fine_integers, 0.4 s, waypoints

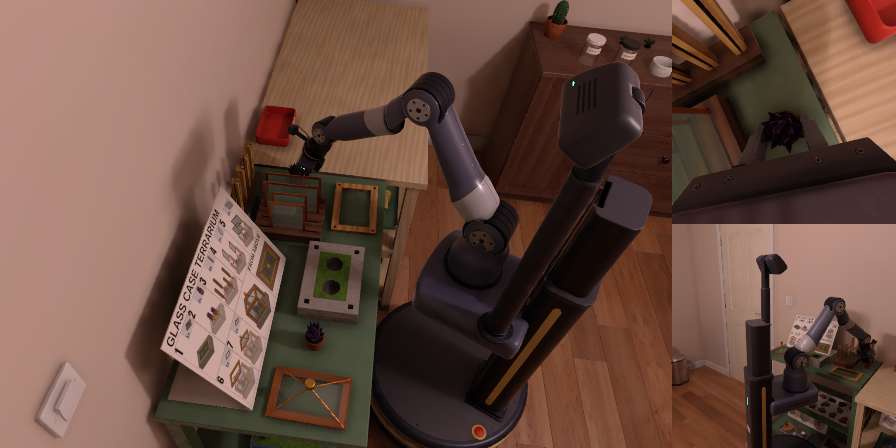R 644 17 41, 41 11 -91, 26 -96 0, 45. Base. Camera 8 924 1143, 30 -57 -77, -85 -52 5
64372,1652,4117,-29877,-4043,-6640,4481,0,0,0

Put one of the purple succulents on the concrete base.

64392,1571,6026,-29872,-4037,-6664,3900,6,4,-1
